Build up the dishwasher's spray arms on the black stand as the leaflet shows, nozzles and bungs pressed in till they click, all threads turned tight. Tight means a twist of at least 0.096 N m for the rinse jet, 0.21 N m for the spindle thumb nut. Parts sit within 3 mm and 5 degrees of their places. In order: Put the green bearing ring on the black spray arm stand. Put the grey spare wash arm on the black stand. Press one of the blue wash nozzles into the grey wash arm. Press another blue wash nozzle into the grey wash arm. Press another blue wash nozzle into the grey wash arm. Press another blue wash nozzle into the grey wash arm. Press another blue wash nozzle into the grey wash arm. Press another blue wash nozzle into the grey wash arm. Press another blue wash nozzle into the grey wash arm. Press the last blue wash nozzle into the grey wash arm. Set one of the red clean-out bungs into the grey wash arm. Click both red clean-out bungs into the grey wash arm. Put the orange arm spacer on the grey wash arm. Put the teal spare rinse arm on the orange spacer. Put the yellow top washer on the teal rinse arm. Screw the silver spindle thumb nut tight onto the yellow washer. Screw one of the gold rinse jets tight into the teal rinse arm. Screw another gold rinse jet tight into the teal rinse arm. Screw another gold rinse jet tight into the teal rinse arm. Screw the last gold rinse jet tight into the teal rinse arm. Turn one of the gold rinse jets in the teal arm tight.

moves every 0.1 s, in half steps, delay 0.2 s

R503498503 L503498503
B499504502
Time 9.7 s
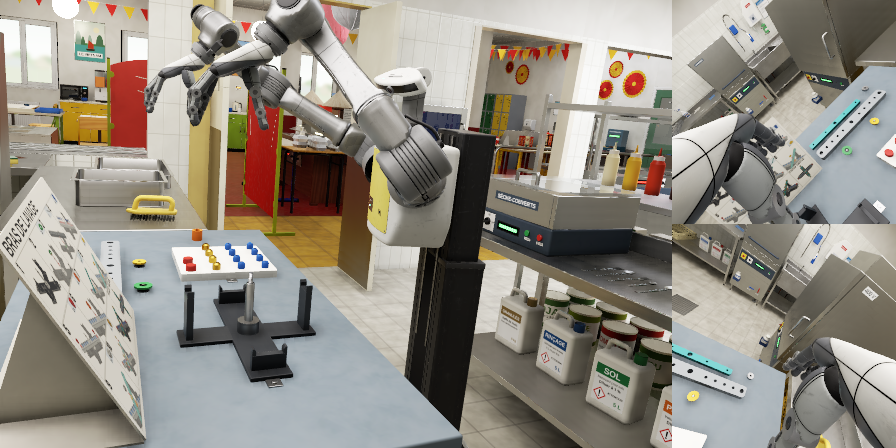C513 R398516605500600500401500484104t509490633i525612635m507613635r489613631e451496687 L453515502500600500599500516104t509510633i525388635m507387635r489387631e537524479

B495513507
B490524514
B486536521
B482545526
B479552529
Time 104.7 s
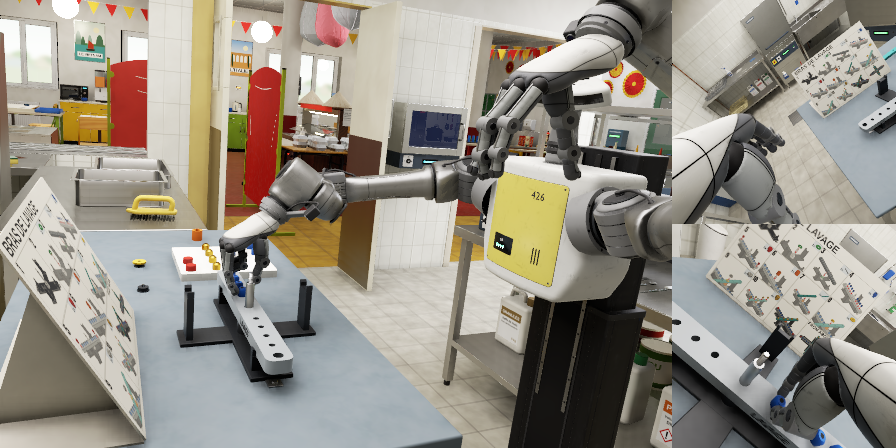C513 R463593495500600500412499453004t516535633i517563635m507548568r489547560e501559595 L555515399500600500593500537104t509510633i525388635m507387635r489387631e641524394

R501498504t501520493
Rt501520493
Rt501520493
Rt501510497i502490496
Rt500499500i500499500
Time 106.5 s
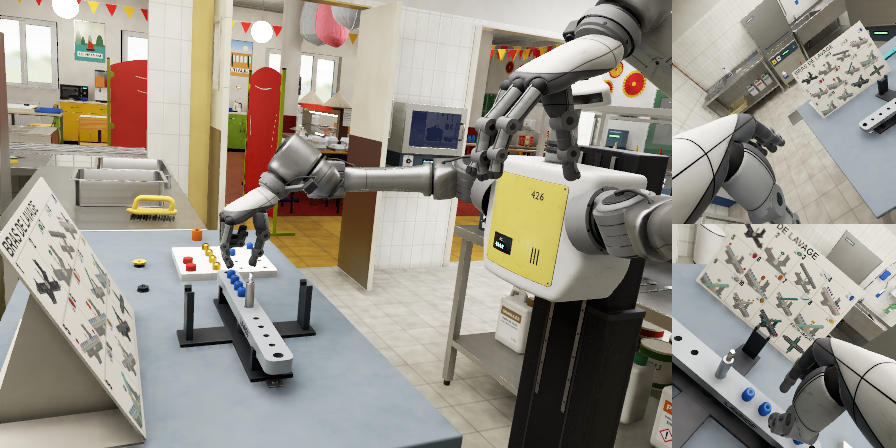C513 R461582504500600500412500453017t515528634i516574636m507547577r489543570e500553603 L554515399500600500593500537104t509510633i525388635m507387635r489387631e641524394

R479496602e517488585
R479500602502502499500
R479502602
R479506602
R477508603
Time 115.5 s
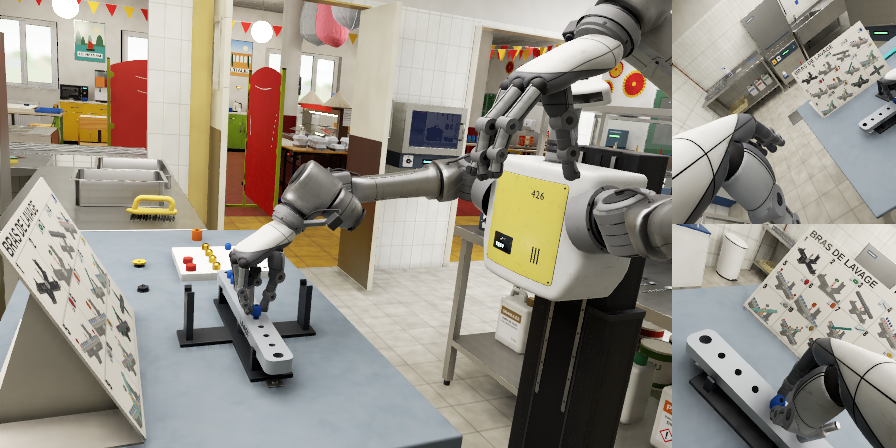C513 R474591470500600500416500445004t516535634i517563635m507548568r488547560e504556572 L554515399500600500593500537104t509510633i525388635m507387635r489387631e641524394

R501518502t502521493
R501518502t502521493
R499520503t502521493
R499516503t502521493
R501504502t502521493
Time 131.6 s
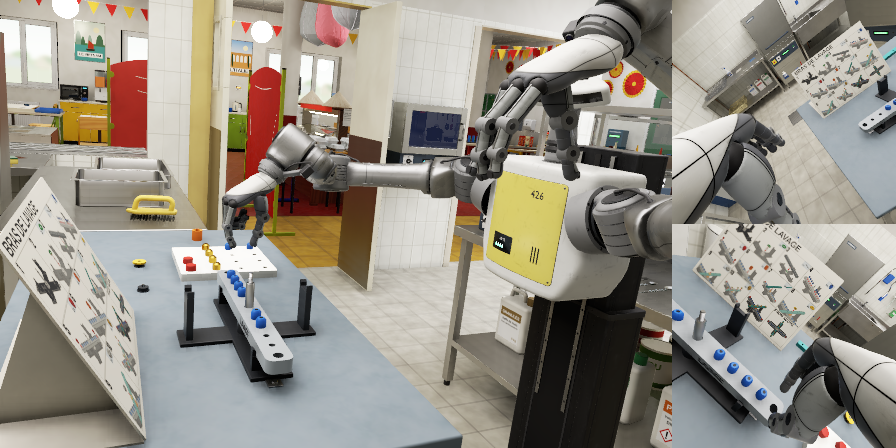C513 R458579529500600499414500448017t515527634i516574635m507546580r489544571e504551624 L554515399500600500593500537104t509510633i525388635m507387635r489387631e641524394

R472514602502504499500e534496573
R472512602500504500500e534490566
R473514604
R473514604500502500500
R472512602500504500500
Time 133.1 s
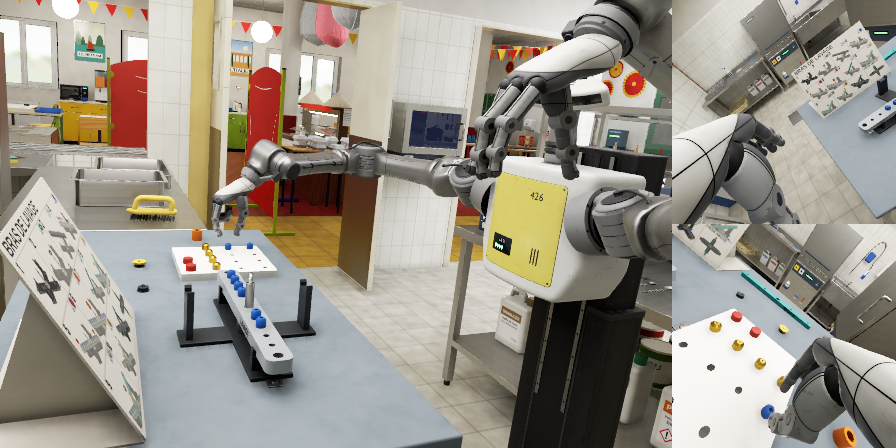C513 R436595604500600500411500454017t515527634i516574635m507546580r489544571e530545668 L554514400500600500593500537104t509510633i525388635m507387635r489387631e640525394

R503520501
hold
R502500499
hold
hold
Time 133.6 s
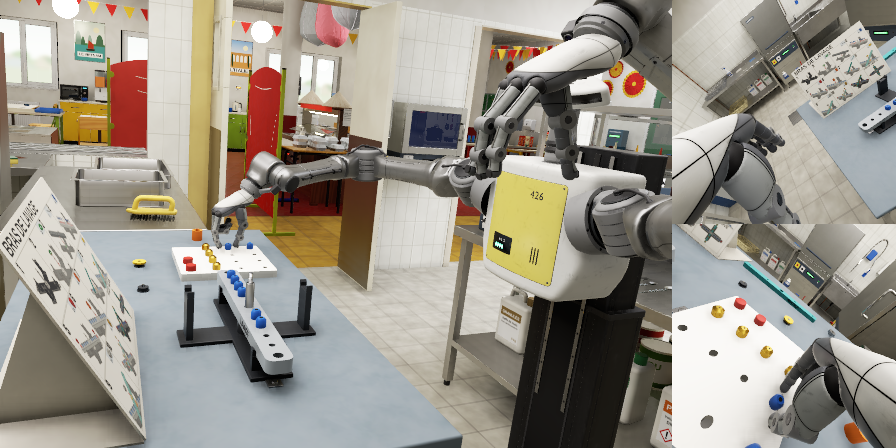C513 R436602604500600500411500454017t515527634i516574635m507546580r489544571e531547668 L554514400500600500593500537104t509510633i525388635m507387635r489387631e641524394

hold
hold
R503498497
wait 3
R503498501500502500500t501504500i500497500
Rt501505500i500495500
Rt501505500
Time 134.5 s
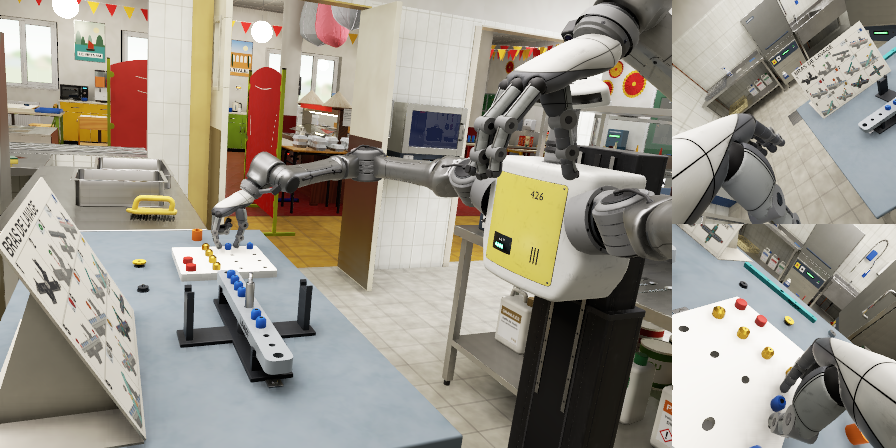C513 R436602604500600500411500454017t515527634i516574635m507546580r489544571e531548668 L554514399500600500593500537104t509510633i525388635m507387635r489387631e641524394

Rt501504500i500495500
Rt501504500i500495500
Rt501504500i501495500
Rt500502500i500494500
R502496499t501505498i501495498
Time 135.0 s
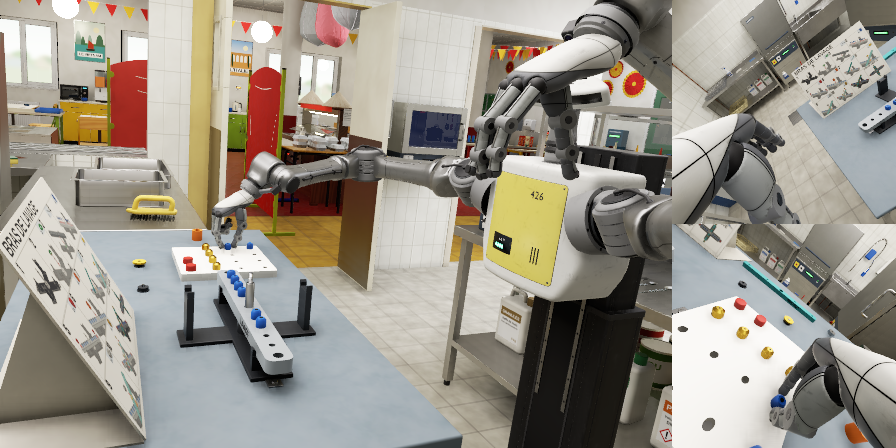C513 R436602604500600500411500455006t516534634i517567636m507546580r489544571e531548668 L554514399500600500593500537104t509510633i525388635m507387635r489387631e641524394

R502486499t501513496i502487496m500500497r500500497
R502470499t502521492i503481492
R504454494t502521492i503480492m500500496r500500497
R509448484t502521493i504480492m500500497r500500497
R513454461t502521493m500500497r500500497
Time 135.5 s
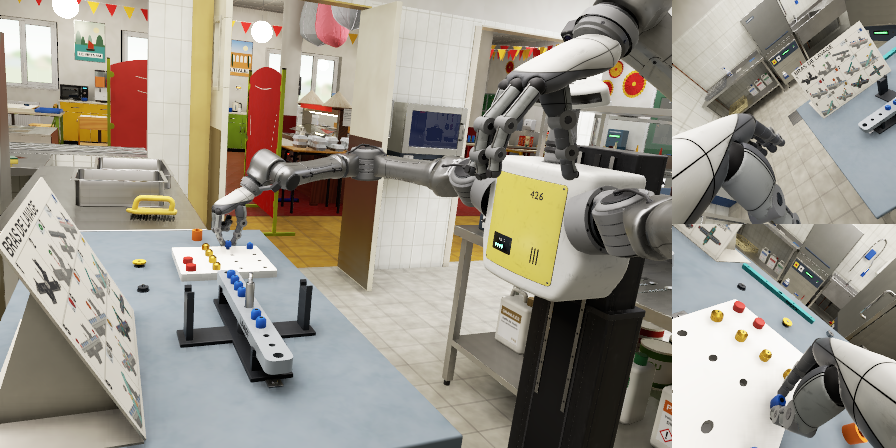C513 R436600604500600500411500455004t516536634i517565635m507547578r489544569e531546668 L554514400500600500593500537104t509510633i525388635m507387635r489387631e641524394

R520466439t502521493m500500497r500500497
R525476418500498500500t502521493m500500497r500501497
R529478406500496500500t502521493i502479492m500500497r500501497
R531478401500496500500t502521493m500500497r500501497
R531480401500496500500t503521493m500500497r500501498
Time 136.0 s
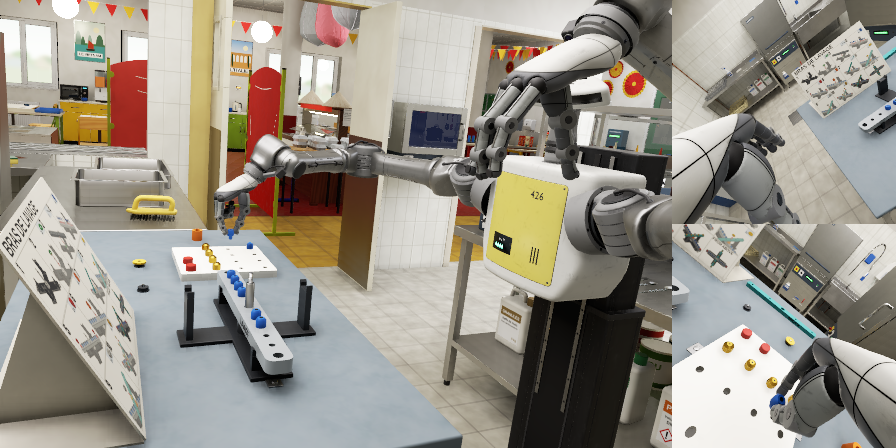C513 R440589590500600500411500454003t516537634i519565636m507547573r489544564e527545664 L554514399500600500593500537104t509510633i525388635m507387635r489387631e641524394

R532482403500496500500t502520493m500501497
R532482403500496500500t502520493r500502499e459506443
R532480403500496500500t503520493m500501499
R532480403500496500500
R530482403498496501500
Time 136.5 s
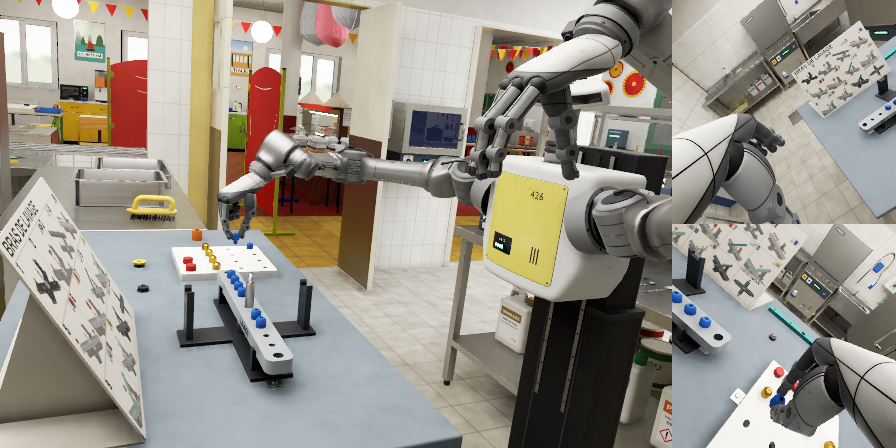C513 R448584563500600500413500451003t516537634i518565636m507548568r489546561e516548651 L554514399500600500593500537104t509510633i525388635m507387635r489387631e641524394

R530482403498496501500
R530480403500496500500
R532480403
R532480403500496500500
R530480403
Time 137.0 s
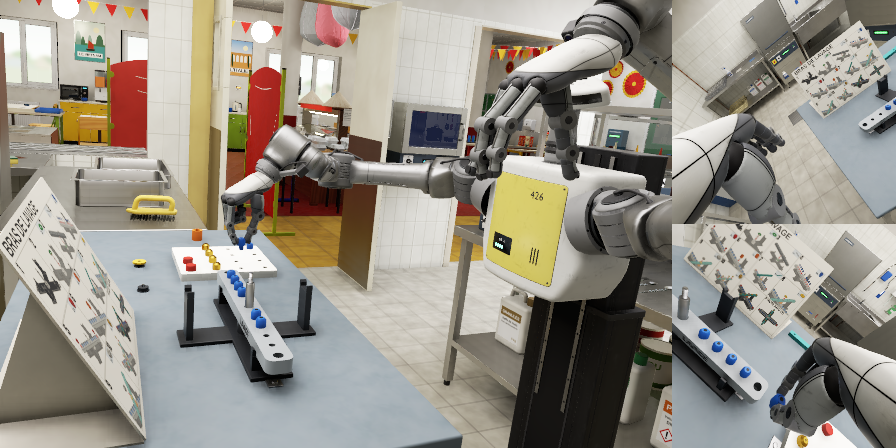C513 R456579536500600500414500448003t516537634i518565636m507548568r489547560e506550631 L554515399500600500593500537104t509510633i525388635m507387635r489387631e641524394

R530480403498496501500e481490409
R531480405498496501500e485486409
R532480404498496501500e490486412
R532482404e495488408
R531482405498496501500
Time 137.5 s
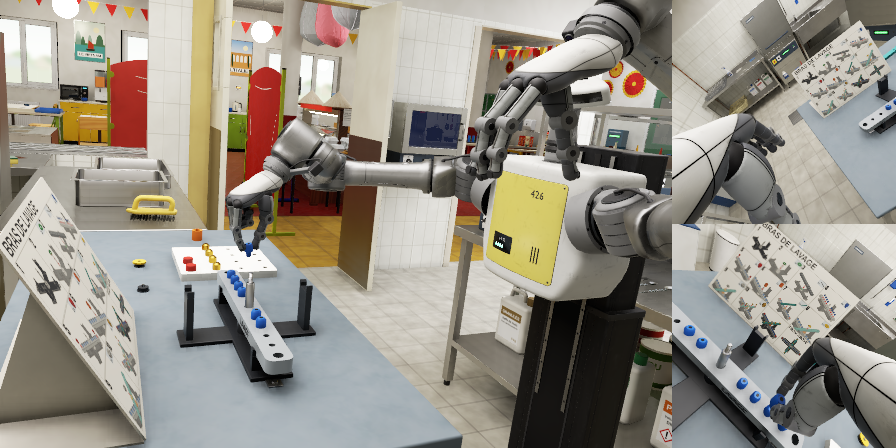C513 R463575511500600500416501446003t516537634i518565636m507548568r489547560e500548607 L554515399500600500593500537104t509510633i525388635m507387635r489387631e641524394

R531486405
R531500407499496503500
R529514408
R529526408498498501500
R528532410498496501500
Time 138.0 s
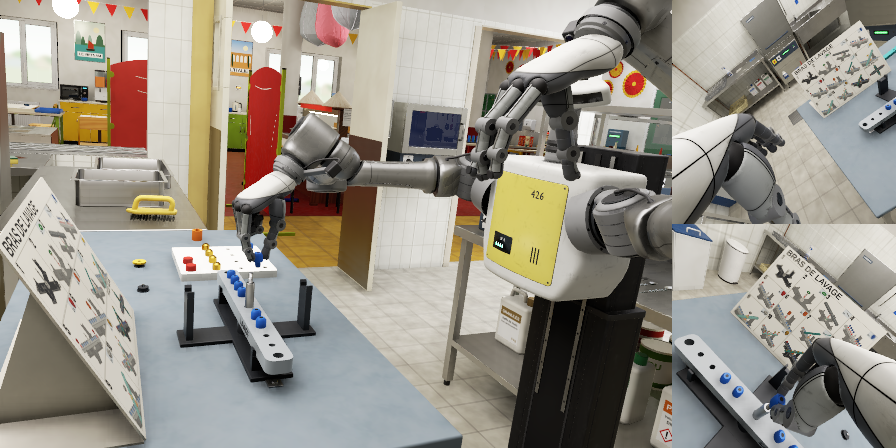C513 R472571481500600500418500443003t516537634i518565636m507548568r489547560e501545582 L555515399500600500593500537104t509510633i525388635m507387635r489387631e641524394

R525536420
R523538431e525510435
R515542456498498501500e518514457
R507544478
R500538496t505520493
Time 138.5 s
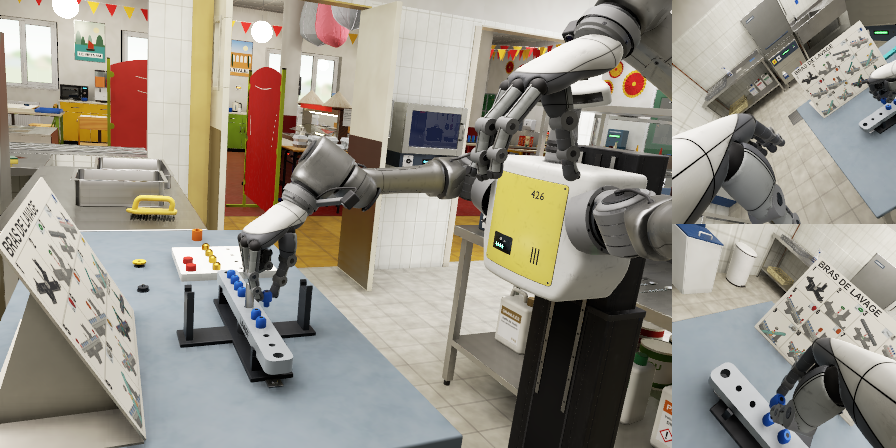C513 R480580457500600501419501441003t516537634i518565636m507548568r489547560e507548560 L554515399500600500593500537104t509510633i525388635m507387635r489387631e641524394

R501528502
R501514504t505520493
Rt505520493
Rt505520493
Rt506520493
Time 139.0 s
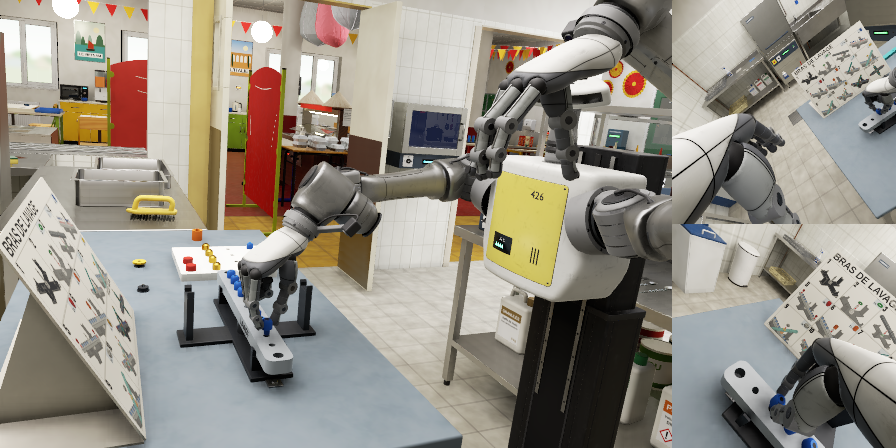C513 R480589453500600500420500440003t516537634i518565636m507548568r489547560e508553557 L554515399500600500593500537104t509510633i525388635m507387635r489387631e641524394

Rt506520493
Rt506520493
Rt506520493
R500498506t506520493
Rt506520493
Rt506520493
Rt506520493
